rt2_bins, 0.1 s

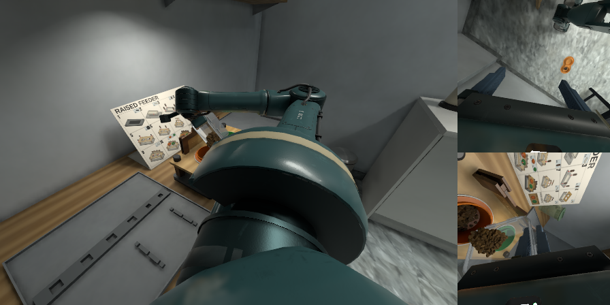R 357 -613 258, 34 -74 -58, 67 -24 70, 12. L 242 410 275, 1 0 -100, -98 -18 -1, 110. Base. Head -73 37. Camera 55 -83 538, 24 -76 -60, -95 -30 0

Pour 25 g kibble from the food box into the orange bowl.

0 129 132 128 118 129 128 254 128 128 128 128 128 128 0 128 128 128 128 128
